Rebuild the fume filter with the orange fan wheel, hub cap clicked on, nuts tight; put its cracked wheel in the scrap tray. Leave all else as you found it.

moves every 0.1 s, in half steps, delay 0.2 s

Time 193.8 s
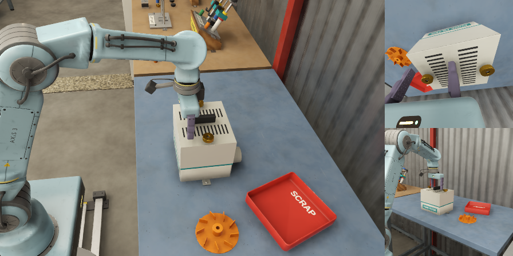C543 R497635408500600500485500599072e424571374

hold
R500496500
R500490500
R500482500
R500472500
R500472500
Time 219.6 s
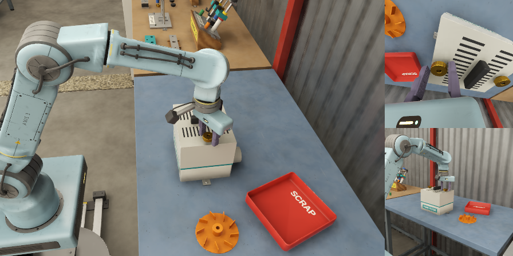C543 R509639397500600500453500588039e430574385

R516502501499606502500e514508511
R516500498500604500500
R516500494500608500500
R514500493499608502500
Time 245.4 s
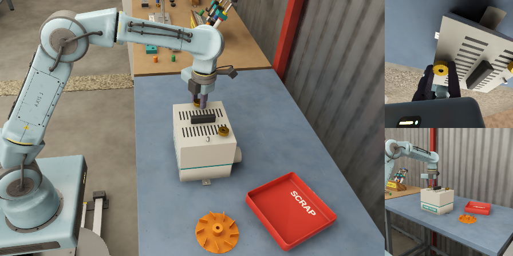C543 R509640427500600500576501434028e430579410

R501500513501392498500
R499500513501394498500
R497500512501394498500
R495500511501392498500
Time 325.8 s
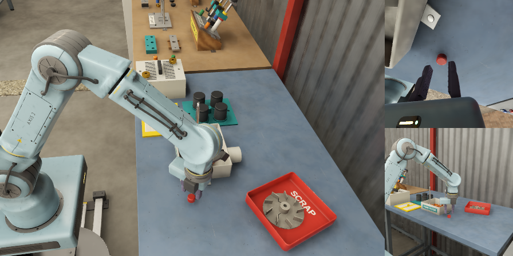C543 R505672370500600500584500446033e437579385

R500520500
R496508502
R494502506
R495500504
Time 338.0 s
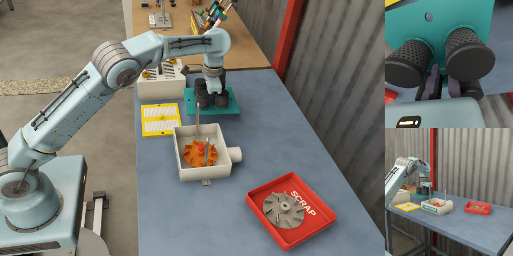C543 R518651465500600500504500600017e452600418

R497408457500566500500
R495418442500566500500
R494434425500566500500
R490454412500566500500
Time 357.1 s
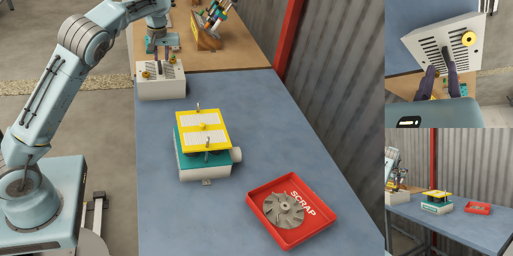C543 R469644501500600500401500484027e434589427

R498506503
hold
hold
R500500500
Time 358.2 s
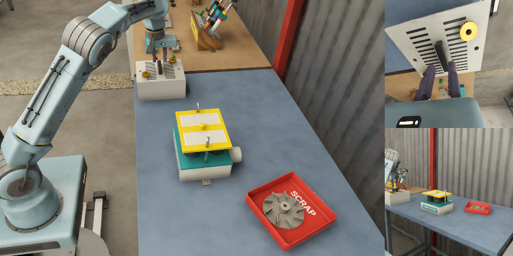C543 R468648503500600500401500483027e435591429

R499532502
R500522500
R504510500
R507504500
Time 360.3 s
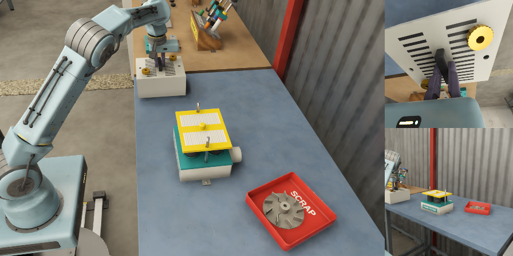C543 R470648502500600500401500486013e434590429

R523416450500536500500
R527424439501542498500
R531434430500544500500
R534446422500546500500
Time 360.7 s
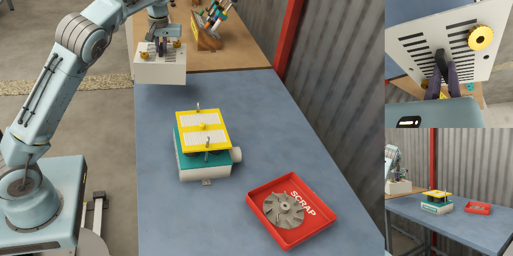C543 R474628492500600500401500512013e431585423

R536456419500546500500
R537460414500546500500
R538468412500546500500e497480450
R540474409500546500500
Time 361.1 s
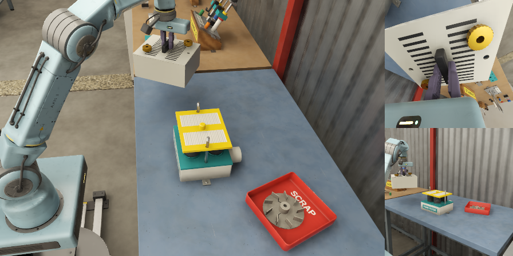C543 R481618476500600500409500542013e429579413

R540478409500546500500
R539478411498546499500
R540480409498544499500
R541480407500546500500
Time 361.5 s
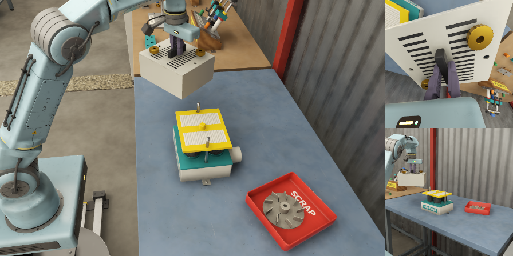C543 R489613456500600501430499571013e428576404

R541482407500546500500
R540482409500544500500
R540484409500542500500
R539490411500536500500
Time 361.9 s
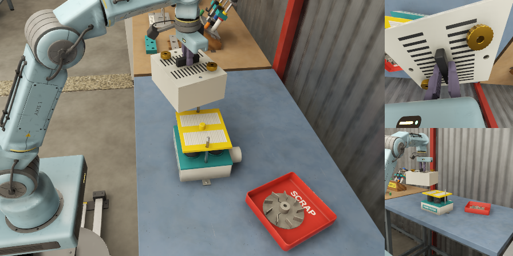C543 R500609433500600501463500593013e428575397

R535504420499524502500
R530514431499516502500
R518520457
R509518479498502499500
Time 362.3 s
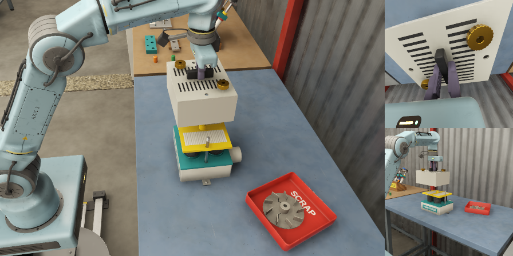C543 R506609417500600501482499598013e432576391

R500510496
hold
hold
R500498500
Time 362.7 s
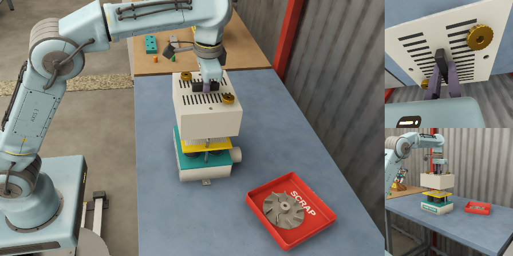C543 R508613413500600500484500599013e431576390

R500500500
R500508500
R502520501
R502540501
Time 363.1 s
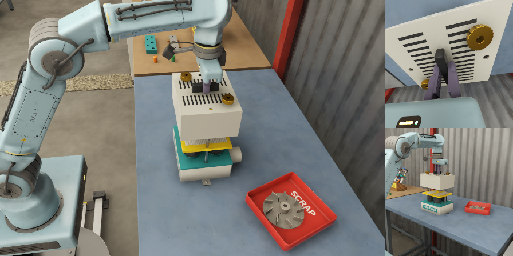C543 R508613413500600500484500599013e431575390

R500558500
R497568501
R497570501
R500560500
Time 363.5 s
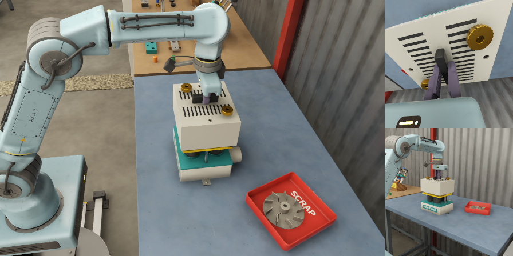C543 R508626413500600500484500599013e431575390

R500546500
R500530500
R498522499
R500518500
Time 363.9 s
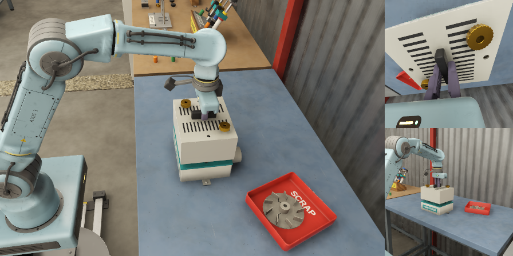C543 R509638413500600500484500599013e431575390

R499514502
hold
hold
R500506500500500500510
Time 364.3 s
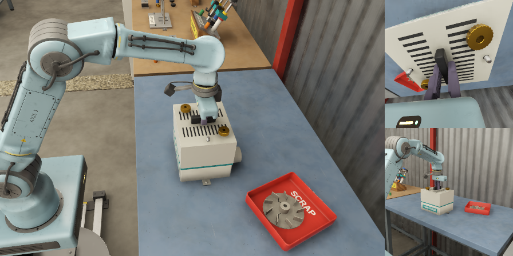C543 R508640413500600500484500599013e432576389

R500506500500500500508
hold
hold
R500496500500500500505
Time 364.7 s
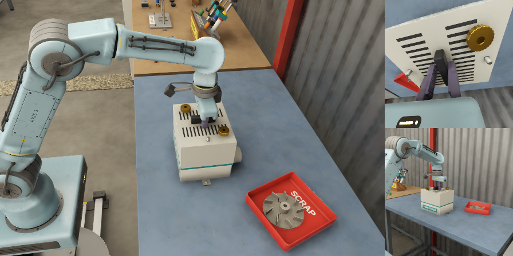C543 R508641413500600500484500599021e432576389

R500486504
R497472508
R498452506
R498436503500496500500
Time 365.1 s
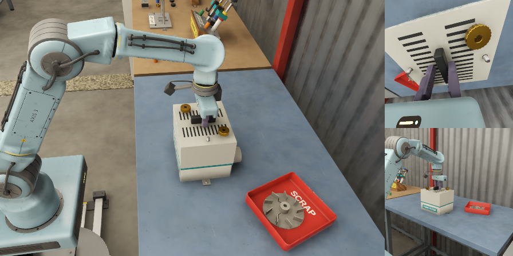C543 R508638414500600500484500599026e431575390

R491438506500474500500
R480452513500446500515
R467474522500424500500
R455492528500408500500
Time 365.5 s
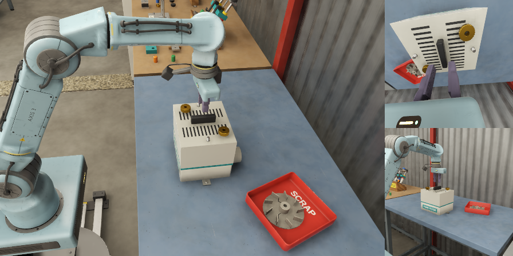C543 R506625416500600500464500593027e429574390

R451508528500402500500
R454518523500400500500
R460524517500408500500
R471526512500426500500
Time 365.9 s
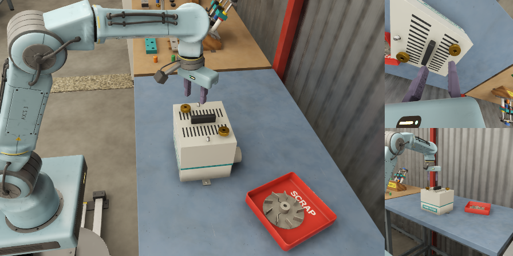C543 R495627422500600500407500537041e422571388

R481524507500450500500
R490520505502474501500
R496514502
hold
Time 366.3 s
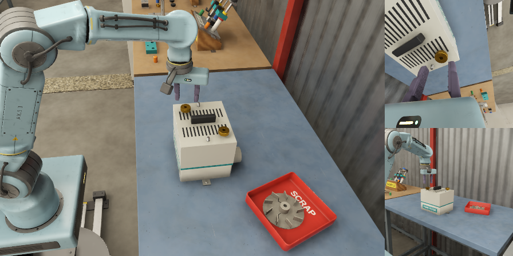C543 R491631424500600500400500506041e419570387

hold
hold
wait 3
R501508498
R501518498
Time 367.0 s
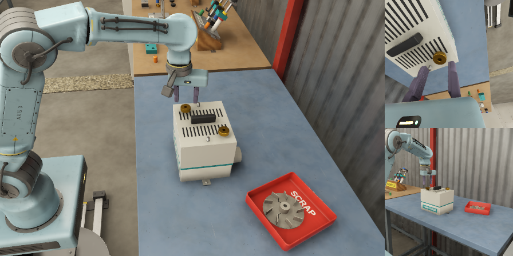C543 R491632424500600500400500506041e419570387

R501528498
R501532498
R500528500
R500520500
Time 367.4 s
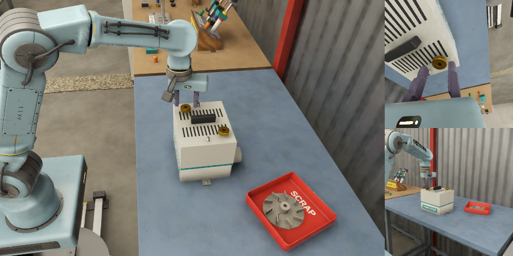C543 R492637423500600500400500506041e421570387

R504510500
R508502498
R506500499
hold
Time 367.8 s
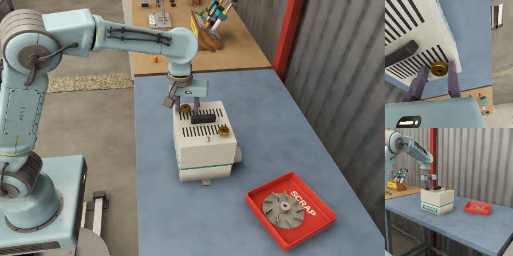C543 R492640423500600500400500506041e422571387

R502500501498500499460
hold
hold
hold
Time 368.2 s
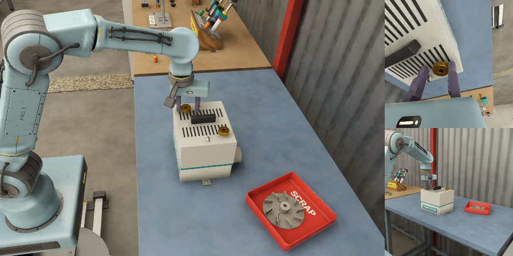C543 R493640423500600500400500506033e422571387

hold
hold
hold
hold
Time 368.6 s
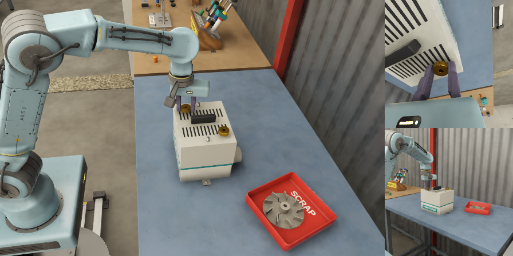C543 R493640423500600500400500506028e422571387

R500490500
R500478500
R498460499500498500500
R500446500500492500500
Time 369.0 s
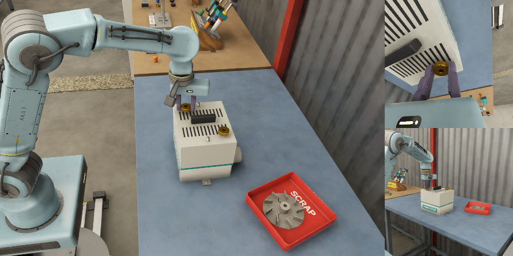C543 R493637423500600500400500505028e422571387

R507446500500466500500
R514454500500438500500
R526474505500420500500e531512489
R535490513500410500500
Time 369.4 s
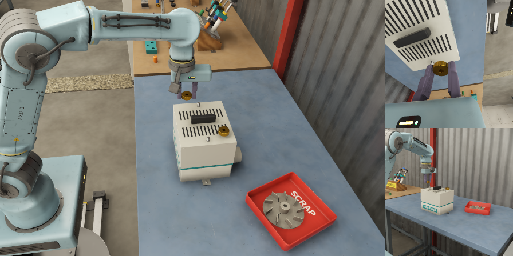C543 R494627423500600500402500480028e422570387

R541510514502404501500
R536522511502408501500
R527526506501422498500
R518528505501438498500
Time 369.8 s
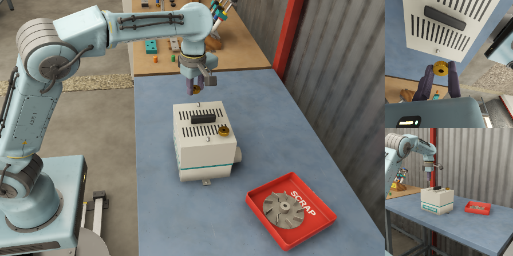C543 R502628426500600500438500422028e432575385

R508524503500460500500
R504522500500480500500
R500512500500492500500
hold
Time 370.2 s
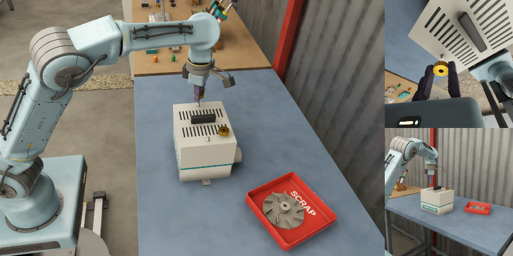C543 R505633426500600500466500406028e435577384

hold
hold
R502506501
R502512501
R502516501
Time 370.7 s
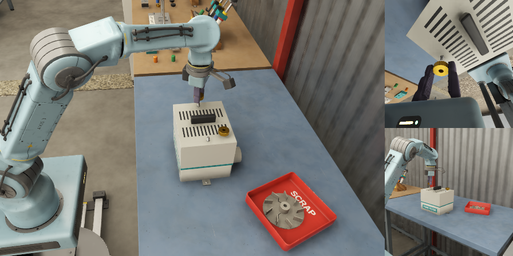C543 R505635426500600500467500405028e436578384

R500516500
R500516500
R500512500
R500508500
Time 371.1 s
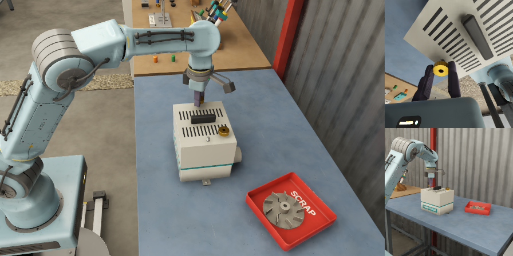C543 R505638426500600500467500406028e436578383

hold
hold
R499502502501504498500
R499504502501510498500
R499504502500522500500
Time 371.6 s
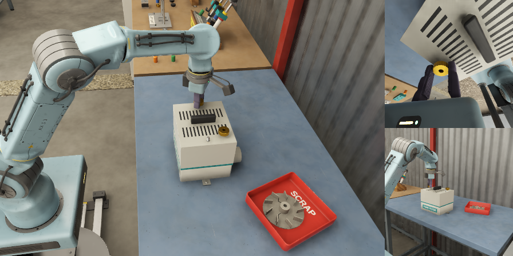C543 R505639426500600500467500406028e436578383

R496504502500536500500
R495504504500554500500
R494504506500572500500
R493504507500588500500
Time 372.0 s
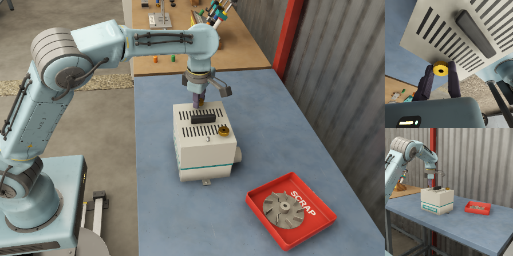C543 R504639427500600500448500415028e435577385

R493504510500598500500
R495504511500602500500
R497504512500604500500
R500504512500604500500
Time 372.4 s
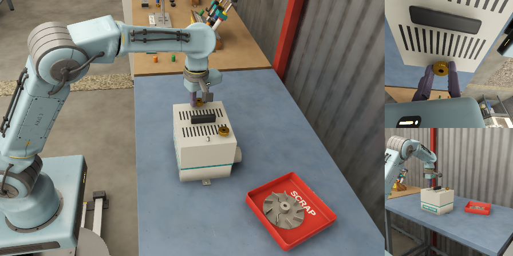C543 R503639428500600500406500466028e432576389

R501504513500604500500
R504504512500604500500
R508504510499604502500
R509504508501604503500
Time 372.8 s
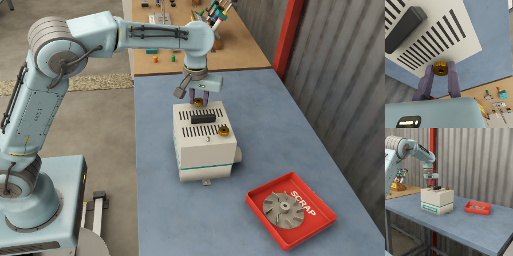C543 R503639431501600500409501542028e431576394

R510506507500606500500
R511506505500608500500
R512506503502608501500
R514506500502610501500
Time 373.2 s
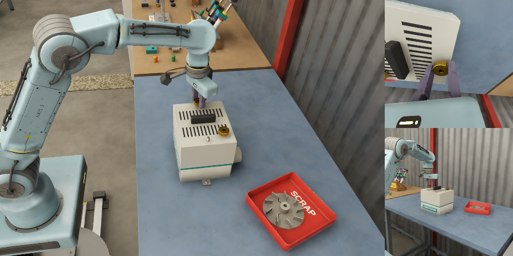C543 R504639433501600500465500594028e432577398

R514506497502610501500
R512506496502608501500
R510506492502606501500e503506509
R508506491502608501500e502504508
